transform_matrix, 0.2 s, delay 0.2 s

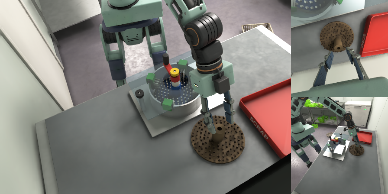R 692 246 967, 36 14 -92, -35 94 0, 52. Base. Camera 1020 76 1578, -60 -5 -80, 11 98 -14
matrix: -0.863 -0.350 0.364 0.692 -0.321 0.937 0.140 0.246 -0.390 0.004 -0.921 0.967; gripper: 0.052
base: 0.000 0.000 0.000

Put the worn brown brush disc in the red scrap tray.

matrix: -0.864 -0.349 0.363 0.693 -0.320 0.937 0.139 0.245 -0.388 0.004 -0.921 0.932
